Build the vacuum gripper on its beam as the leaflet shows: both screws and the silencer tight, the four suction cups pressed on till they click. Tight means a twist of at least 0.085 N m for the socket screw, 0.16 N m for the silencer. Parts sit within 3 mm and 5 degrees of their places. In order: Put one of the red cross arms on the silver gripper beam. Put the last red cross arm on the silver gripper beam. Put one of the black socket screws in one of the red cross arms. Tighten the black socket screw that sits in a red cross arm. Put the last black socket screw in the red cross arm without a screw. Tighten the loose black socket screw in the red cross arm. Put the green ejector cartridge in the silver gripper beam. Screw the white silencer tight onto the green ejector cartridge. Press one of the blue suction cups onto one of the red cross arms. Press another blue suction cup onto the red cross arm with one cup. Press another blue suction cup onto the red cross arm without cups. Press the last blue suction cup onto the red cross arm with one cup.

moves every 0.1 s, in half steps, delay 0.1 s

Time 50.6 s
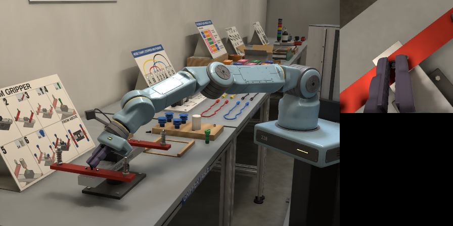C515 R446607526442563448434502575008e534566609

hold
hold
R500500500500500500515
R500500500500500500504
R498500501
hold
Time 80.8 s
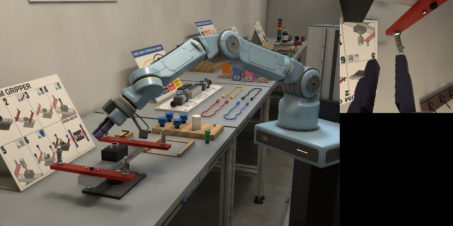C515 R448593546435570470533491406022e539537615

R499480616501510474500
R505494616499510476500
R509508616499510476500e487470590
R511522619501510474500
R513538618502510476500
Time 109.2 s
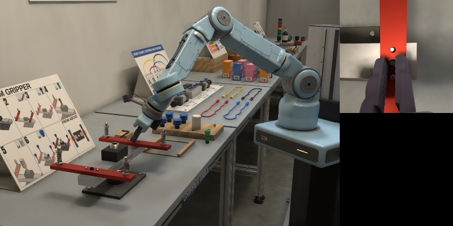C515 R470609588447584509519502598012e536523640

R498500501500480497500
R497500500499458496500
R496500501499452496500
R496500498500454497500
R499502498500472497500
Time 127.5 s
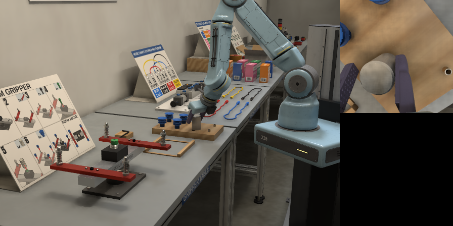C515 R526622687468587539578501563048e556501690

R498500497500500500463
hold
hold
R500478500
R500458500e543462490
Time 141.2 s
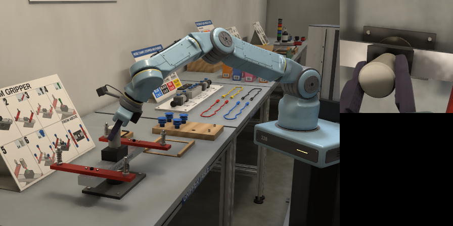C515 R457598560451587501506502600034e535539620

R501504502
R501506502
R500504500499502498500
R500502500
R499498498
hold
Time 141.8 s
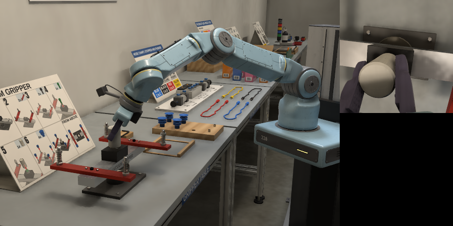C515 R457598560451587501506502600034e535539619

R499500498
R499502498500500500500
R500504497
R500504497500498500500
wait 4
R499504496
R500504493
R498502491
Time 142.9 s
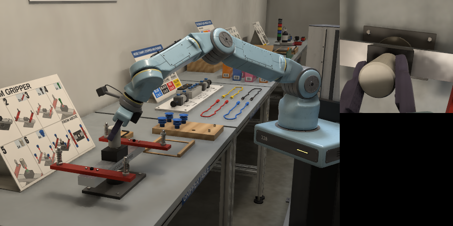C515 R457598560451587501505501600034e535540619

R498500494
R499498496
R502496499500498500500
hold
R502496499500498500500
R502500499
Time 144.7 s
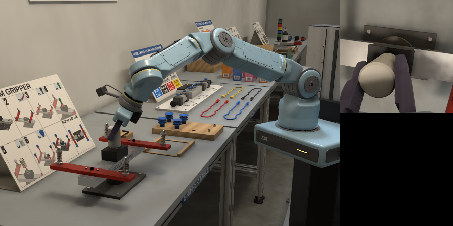C515 R456598560452588501505502600034e535540619

R494502502
R494504502
R494504505
R495504504500500503500
R498502504501498502500
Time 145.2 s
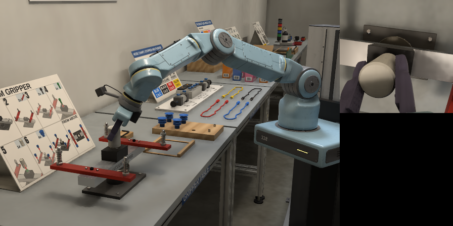C515 R456598560452588500504502600034e535540619

hold
R500504503500498500500
hold
R501504502
hold
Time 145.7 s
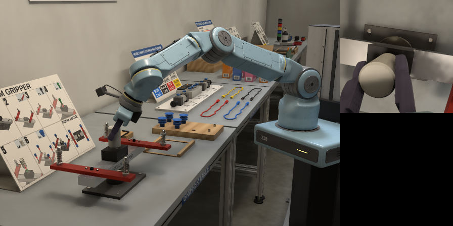C515 R456598560451587499502502600034e535539621

R500502500
R500504503502498499500
hold
R499504506
R500504507
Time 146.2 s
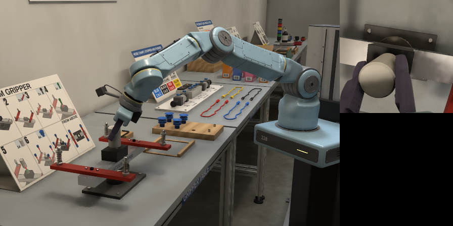C515 R456598560451587499501502600034e535539621

R502502509
hold
R502498506502502499500
R501496504
R498496501502502499500
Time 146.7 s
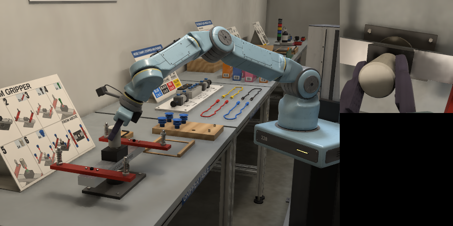C515 R457598560451587499502503600034e535538621

R498498501502502499500
R500502503
R500504503501502502500
hold
R498502501
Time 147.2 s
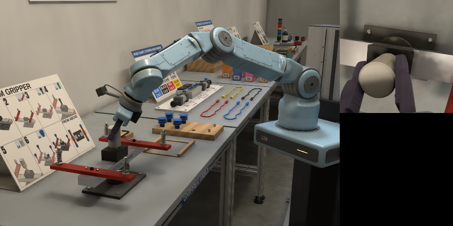C515 R456598560451587500503502600034e535539620

R498504501
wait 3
R500504500
hold
R500502500
R501502502
R502502503
R504504502
hold
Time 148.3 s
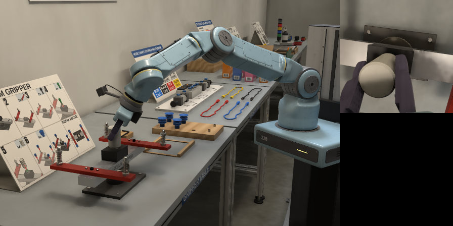C515 R457598560451587500504502600034e535539620

R506502501
R503502500
R502504499
R500502497500500497500
R499502498500502497500
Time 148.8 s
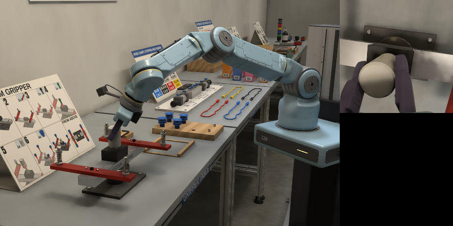C515 R457598560451587500504502600034e535539620

R499504498
hold
R499502498
hold
hold
R502502499
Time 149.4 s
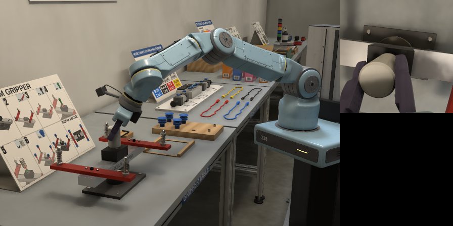C515 R456598560452588501505502600034e535540619

R503502498
R502502496
R504502495500500500500
R505502494
R506502491
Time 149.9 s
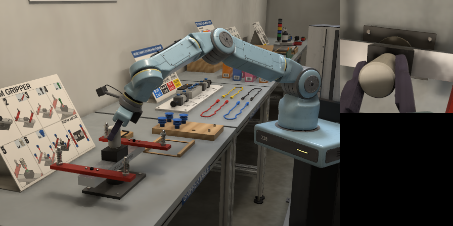C515 R457598560451587501505501600034e535539619

hold
R504498492499500498500
R504496495
R502496496
R500498497497502500500
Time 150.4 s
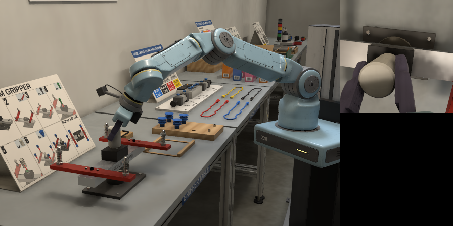C515 R457598560451587502506501600034e535539618

hold
R502502496
hold
R502502496
hold
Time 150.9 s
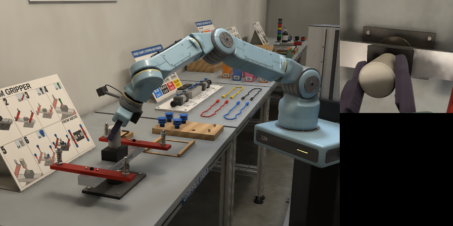C515 R457598560451587502507501600034e535539618

R502502499
R500502500499502498500
hold
R500502500
hold
R500502497
R499502496
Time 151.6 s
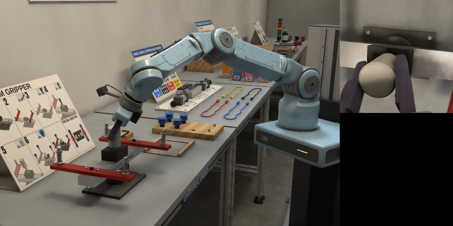C515 R457598560451587502508502600034e535539618

hold
R498502494
hold
hold
R499502496
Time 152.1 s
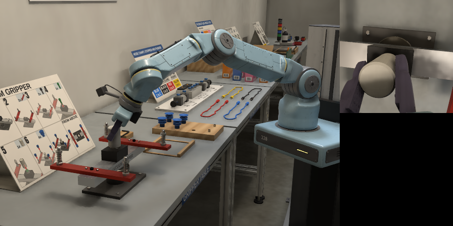C515 R457598560452588503508501600034e535540618

hold
hold
R499500498500500500500
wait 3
R500500500
hold
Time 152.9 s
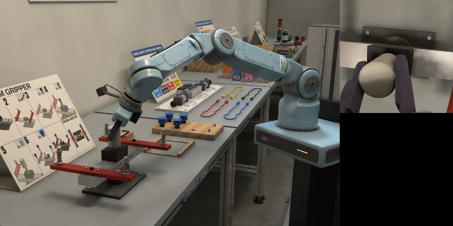C515 R457598560452588503508501600034e535540618

hold
hold
R500500500500500500515
R499502498500500500505
hold
R500502497500498500500
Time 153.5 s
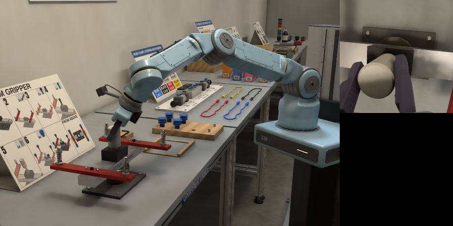C515 R456598560452588503508501600040e535540618

hold
hold
R500502500
hold
hold
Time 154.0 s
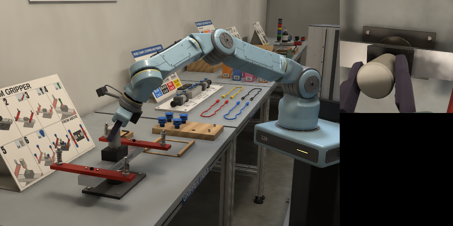C515 R457598560452587503507501600040e535540618

R496500501
R485502504
R475502506
R480500500507488500500
R496498491510480500500
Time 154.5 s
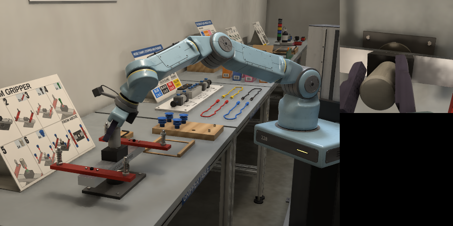C515 R453598561452588502504499600040e535544617

R526500488498502501500
R550502493483532500500e519446506
R547502500486526501500e525442504
R520500513507486500500e514462509
R484500525514472499500
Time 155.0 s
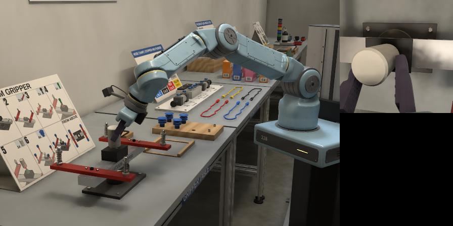C515 R461599560451587503512503599040e538535617

R456500521494510499500
R450504507486528501500
R466500491506494501500
R498496481516474501500
R536500481500502500500e520470487
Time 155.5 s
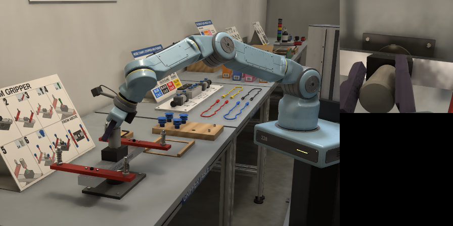C515 R453599561451587502504500600040e536542616

R559502488481532502500e536434491
R543500500493510500500e526446501
R505498516516470498500
R468500524507488500500
R451504514483528500500
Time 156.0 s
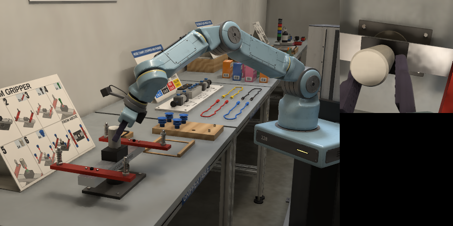C515 R459598562451587502501498600042e540533616

R457504500493516500500
R481498484517476500500
R520498477510484500500
R552500483486522501500e538442487
R554502495486524501500e540436490
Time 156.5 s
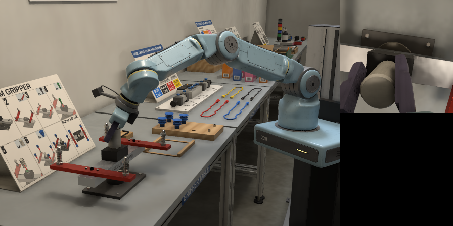C515 R457599560451587502510503599040e541536612

R523498510507486500500e515464506
R482498523513476498500
R456502521493514500500
R452504506486526501500
R469500488506490501500
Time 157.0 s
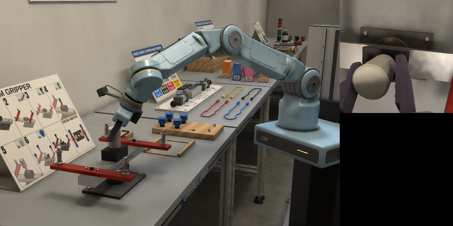C515 R454599562452588502512504599041e540538612

R503498480514476499500
R543502480496510501500e531462482
R558502491481532502500e547434480
R535500506500500500500e524456499
R496498521516470498500
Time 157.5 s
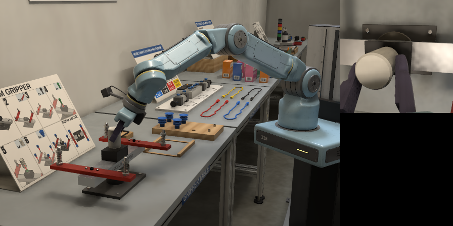C515 R461599560451587502513505599040e544533609

R460500523500500500500
R452504509484532502500
R464502495500504500500
R491498482517472500500
R530500480503494500500
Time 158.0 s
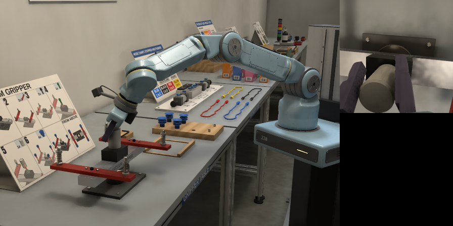C515 R453599561452587502506500600040e541539610

R559502488481532502500e540438487
R546500501490516500500e532448493
R509498516516474498500
R472500523510484500500
R452504516486526501500
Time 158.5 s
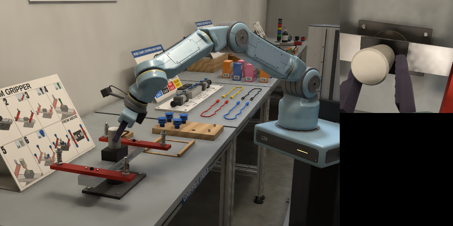C515 R459599562451587502503499600041e544532610

R454506502490520500500
R476500485514478499500
R519498478510482500500
R555502484486524501500e541446482
R550502493481530502500
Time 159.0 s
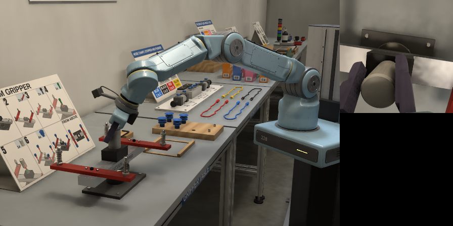C515 R457600560452588503511503599040e545535607

R504500502498502501500
R477498510509486498500
R482498506
R496500501500496500500
hold
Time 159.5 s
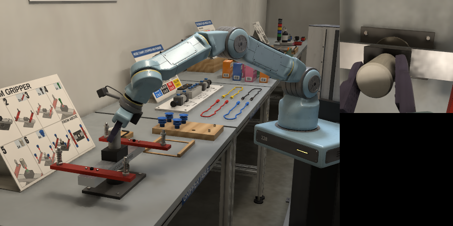C515 R457599561452587502508502600040e544535608

hold
R486504501
R473506500503498500500
R476504495509488498500
R496498488510482500500
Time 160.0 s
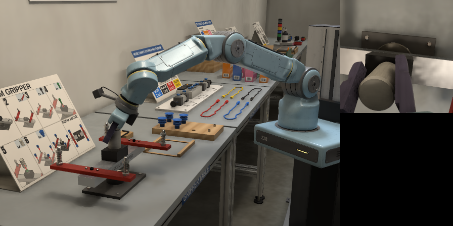C515 R453600561452587503506500600040e542539608

R530500487496506501500
R562500489480536503500
R548500501493514500500
R509498516514472499500
R470500523507486500500
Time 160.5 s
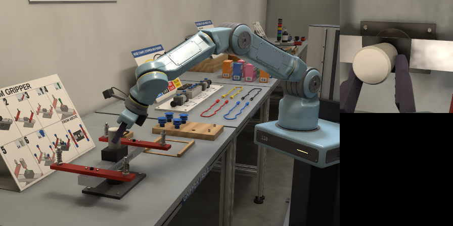C515 R461600560451587503508502600040e547532607

R454502515483528500500
R470504503486526501500
R505498494504496499500
R520496493510486500500
R514500495
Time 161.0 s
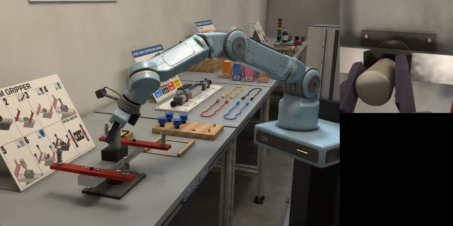C515 R456600561452587502509502600040e543537608

hold
hold
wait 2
R498498497500500500491
R496496495
hold
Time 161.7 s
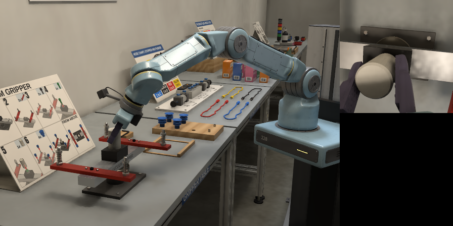C515 R457600560451587502508502600036e544536607

R500498500498502501500
R500498500498510501500
R503496500500518500493
R503496500500524500504
R504496502500526500500
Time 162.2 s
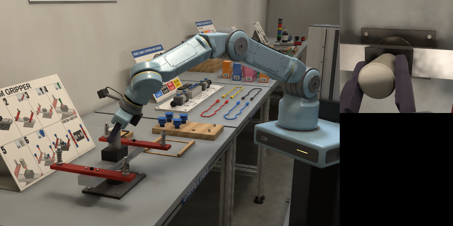C515 R457600560452587505514502599035e545537606

R503496500500524500500
R503496500500524500500
R504496499498524501500
R504496499498524501500
hold
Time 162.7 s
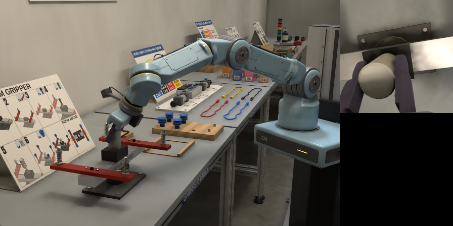C515 R458600561455588516535502594035e545543602

R502496499498506501500
hold
hold
R502496499500502500515
R500496500500502500509
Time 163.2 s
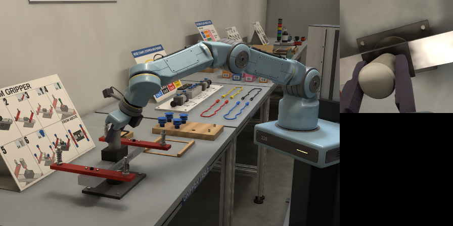C515 R458600561456588518541501591035e545545601

hold
hold
hold
R501500502
hold
R501500502
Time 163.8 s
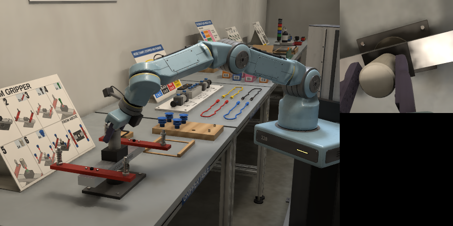C515 R458600561456588519541501591044e545545601

hold
hold
R506474498
R512446496
R515436504500502500500
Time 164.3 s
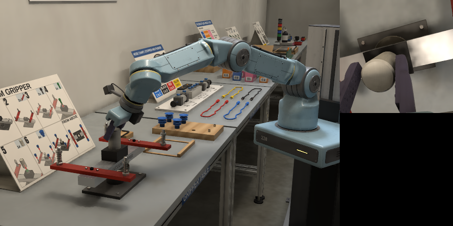C515 R459596561456588519542502591044e546544601

R512446516502506499510
R512464549505516496500
R512480583509526496500
R511496612514534495500
R513506628516538495500
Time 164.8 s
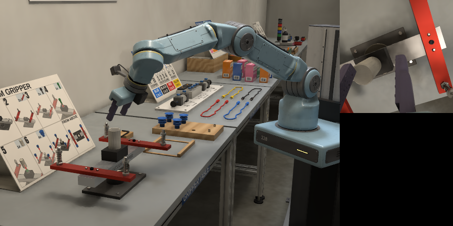C515 R463585577463587532557495582054e549529606

R515512634518538497500e510464520
R521514634520538500500
R529518628521538502500
R533522630522538503500
R534526629524538505500
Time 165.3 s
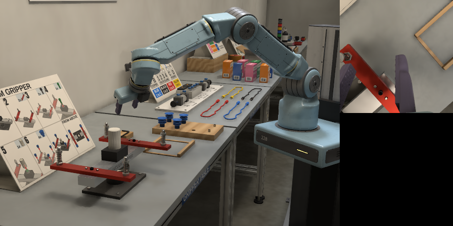C515 R470590614479579558582482554054e552521611

R535526626525536506500
R536526625527534510500
R537526627528532511500
R538528624530530513500
R539530623530530513500
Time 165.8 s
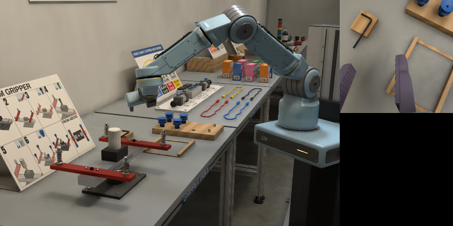C515 R480597648495561579596481520054e550522611

R543534618529526516500
R546538615530524517500
R550542610533524518500
R550542600532520516500
R541534579525514514500
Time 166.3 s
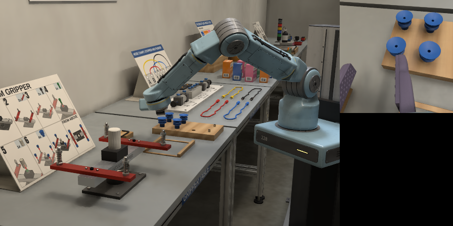C515 R493608679508536593600494493054e544535609

R529524556518510511500
R514514529
R504506509504500502500
hold
hold
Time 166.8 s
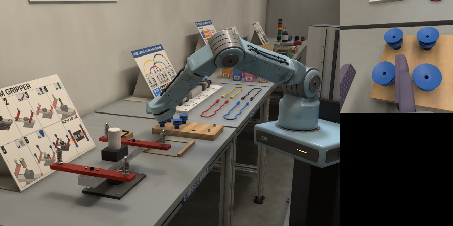C515 R497611687511528595599500489054e541541607

hold
hold
R494516499499500498500
R490532500
R491534502
R494526502
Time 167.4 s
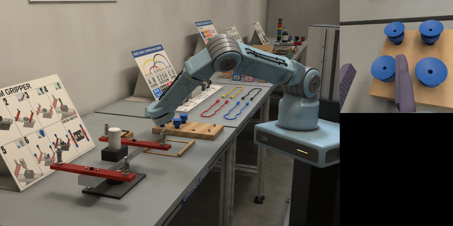C515 R495616687511528595599500489054e539545608

R494522499
R497518500
R500510500e499510496
Re502504496
hold
